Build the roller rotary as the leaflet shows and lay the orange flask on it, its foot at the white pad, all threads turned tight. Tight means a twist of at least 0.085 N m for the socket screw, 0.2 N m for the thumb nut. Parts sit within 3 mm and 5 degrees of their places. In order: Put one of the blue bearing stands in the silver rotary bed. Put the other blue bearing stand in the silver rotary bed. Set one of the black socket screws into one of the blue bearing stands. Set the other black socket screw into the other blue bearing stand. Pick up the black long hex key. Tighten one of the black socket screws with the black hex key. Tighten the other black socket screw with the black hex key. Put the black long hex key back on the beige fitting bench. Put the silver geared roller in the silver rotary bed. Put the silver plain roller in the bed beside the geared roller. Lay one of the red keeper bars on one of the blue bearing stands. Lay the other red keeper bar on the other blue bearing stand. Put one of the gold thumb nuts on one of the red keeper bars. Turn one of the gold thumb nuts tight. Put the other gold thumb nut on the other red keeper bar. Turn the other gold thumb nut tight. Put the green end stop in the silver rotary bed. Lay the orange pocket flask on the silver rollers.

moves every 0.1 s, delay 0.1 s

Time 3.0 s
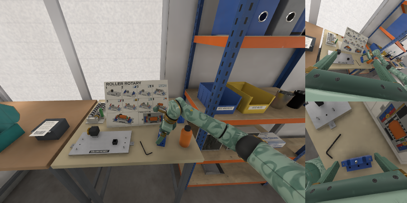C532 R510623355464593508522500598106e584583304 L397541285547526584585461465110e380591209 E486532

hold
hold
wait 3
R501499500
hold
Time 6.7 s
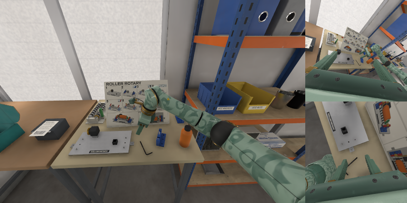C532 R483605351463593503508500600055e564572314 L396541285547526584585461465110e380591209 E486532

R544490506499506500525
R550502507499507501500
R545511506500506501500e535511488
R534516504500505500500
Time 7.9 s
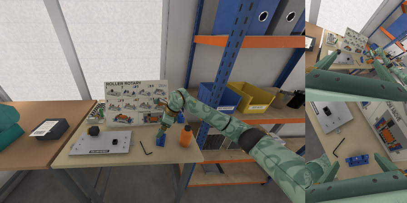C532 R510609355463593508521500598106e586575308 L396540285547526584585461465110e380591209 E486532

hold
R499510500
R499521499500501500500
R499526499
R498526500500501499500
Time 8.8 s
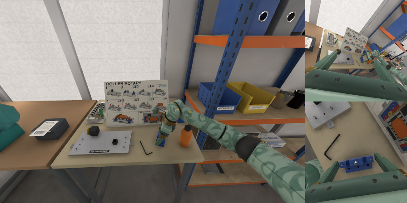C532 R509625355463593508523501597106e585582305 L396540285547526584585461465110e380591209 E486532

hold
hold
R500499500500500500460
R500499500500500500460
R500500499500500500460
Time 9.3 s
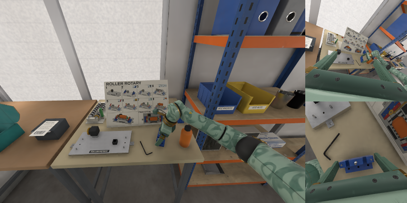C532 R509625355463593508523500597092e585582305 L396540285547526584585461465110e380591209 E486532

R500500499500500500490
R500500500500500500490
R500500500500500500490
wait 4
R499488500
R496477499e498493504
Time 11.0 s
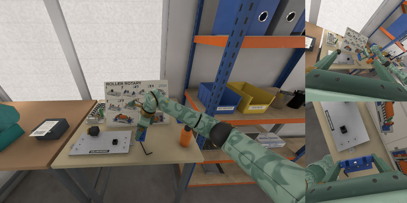C532 R478609350463593502508501600090e560573313 L396541285547526584585461465110e380591209 E486532

R454502493501493500500
R464513494501494501500
R481517497
R494516499
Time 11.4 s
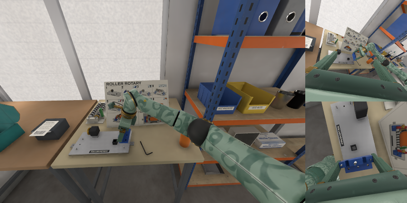C532 R457611347463593499496500600090e540570312 L396541285547526584585461465110e380591209 E486532

R500512500500500500500
R501507500
hold
R501500499
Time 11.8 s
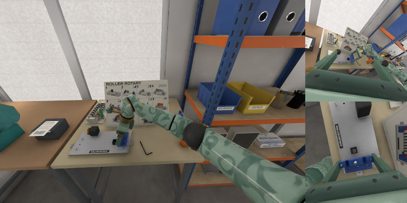C532 R456616347463593499496500600090e539571311 L396541285547526584585461465110e380591209 E486532

hold
hold
hold
R500500499
R499501498
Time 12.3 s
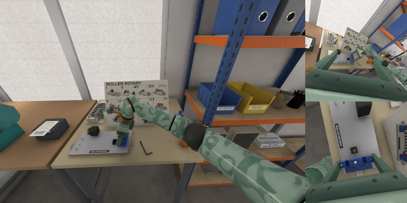C532 R457616347463593499496500600090e539572311 L396541285547526584585461465110e380591209 E486532

R498502497500499500500
R497503497
R498504498
R500504499
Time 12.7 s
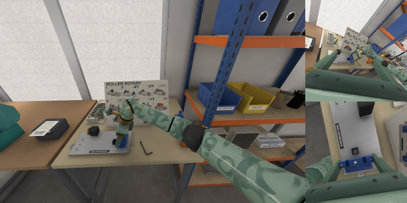C532 R455618346463593498495500600090e538573310 L396541285547526584585461465110e380591209 E486532

R501504500
R501505500
R500505499
R500504499
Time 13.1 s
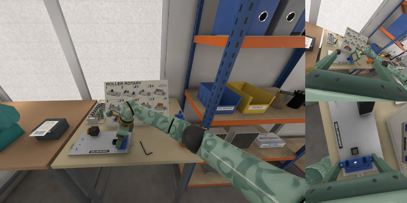C532 R456621346463593498495500600090e538573310 L396541285547526584585461465110e380591209 E486532

R500503499
hold
hold
R500499500
hold
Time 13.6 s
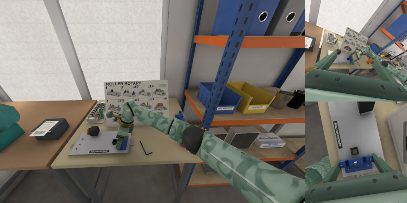C532 R455622346463593498495500600090e538574309 L396541285547526584585461465110e380591209 E486532

hold
hold
R500499499500500500510
R500499499500500500508
hold
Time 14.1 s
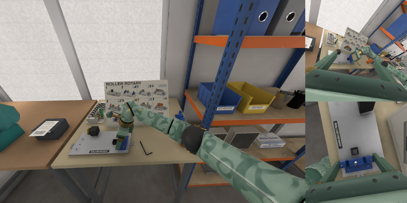C532 R455622346463593498495500600099e538574309 L396541285547526584585461465110e380591209 E486532

R501500500
hold
hold
R500487499
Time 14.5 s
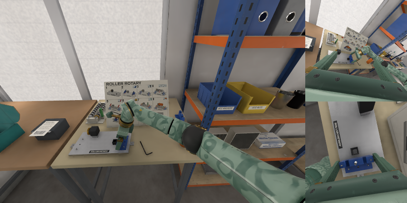C532 R455622346463593498495500600098e538574309 L396541285547526584585461465110e380591209 E486532

R500473498
R502462494
R503454488
R505449479
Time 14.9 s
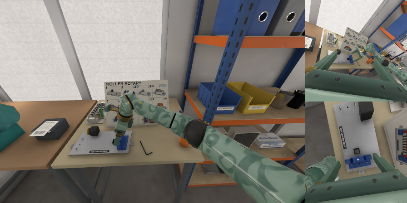C532 R456609344463593498495500600098e540569312 L396541285547526584585461465110e380591209 E486532

R507449472500500500500e513483508
R507451470
R507456471
R505466477499500500500
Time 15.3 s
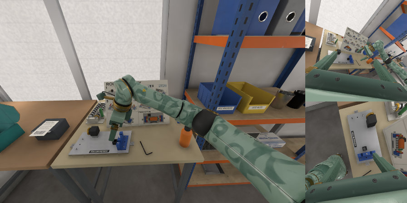C532 R459585331463593499495499600098e546559316 L396541285547526584585461465110e380591209 E486532

R504477485
R502486491
R501492494
hold
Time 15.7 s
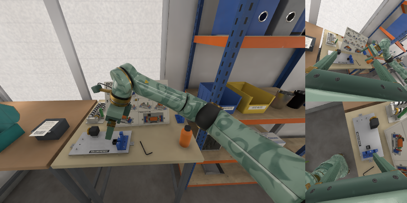C532 R460578326463593499495500600098e547555317 L396541285547526584585461465110e380591209 E486532

R501498499
hold
hold
B500500499
B502498492
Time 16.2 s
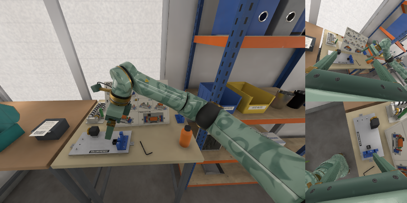C532 R461578326463593498495500600098e547555317 L396541285547526584585461465110e380591209 E486532

B505494480
B507491466
B509488453
B512484442
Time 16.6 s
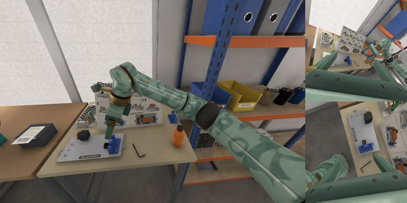C532 R461578326463593498495500600098e545555317 L396541285547526584585461465110e380591206 E486532

B514482435
B514481430
B514480428
B514481430
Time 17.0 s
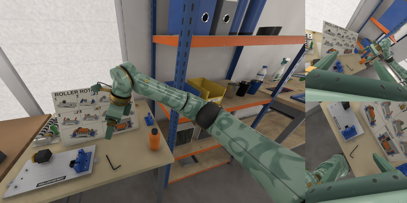C532 R461578326463593498495500600098e543555317 L397541285547526584585461465110e380591204 E486532

B513482435
B512484443
B510487453
B508491465
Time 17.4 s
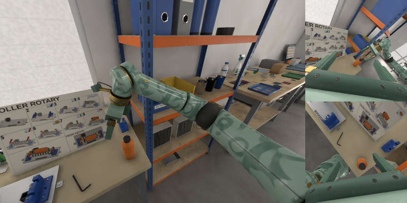C532 R460578326463593498495500600098e544555316 L396541285547526584585461465110e380591206 E486532

B505495480
hold
hold
hold
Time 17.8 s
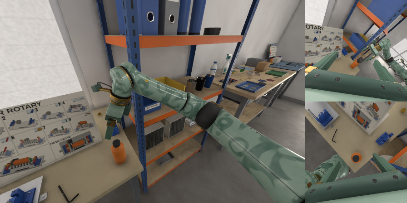C532 R461578326463593498495500600098e547555317 L396541285547526584585461465110e380591209 E486532

hold
hold
hold
hold
